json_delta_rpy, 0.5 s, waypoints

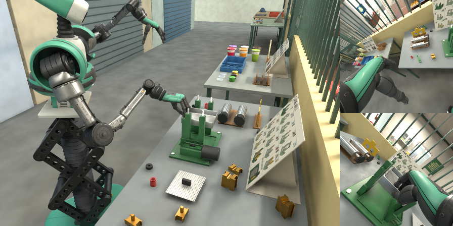R 532 -103 155, 40 -19 -90, 88 -21 43, 0, tips 15 39 123, 21 53 125, 2 49 125, -12 47 122, -27 49 109. L 423 300 426, -1 -1 -100, -100 -8 1, 96, tips 15 12 123, 21 -106 124, 4 -106 125, -13 -107 122, -28 -104 102. Base. Camera 305 -1187 706, 13 89 -44, 99 -14 -1

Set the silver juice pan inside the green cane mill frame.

{"right": {"position": {"x": -0.1, "y": -0.2, "z": -80.3}, "rotation": {"roll": 0.0, "pitch": -0.3, "yaw": 0.1}, "thumb": {"thumb_x": -6.0, "thumb_y": 22.4, "thumb_z": -10.1}, "index": {"index_x": -1.1, "index_y": -19.1, "index_z": -9.5}, "middle": {"middle_x": 3.0, "middle_y": -11.0, "middle_z": -7.0}, "ring": {"ring_x": 0.8, "ring_y": -4.3, "ring_z": -2.2}, "little": {"little_x": 0.1, "little_y": 0.1, "little_z": 0.0}}, "left": {"position": {"x": -0.3, "y": -0.1, "z": -0.3}}}
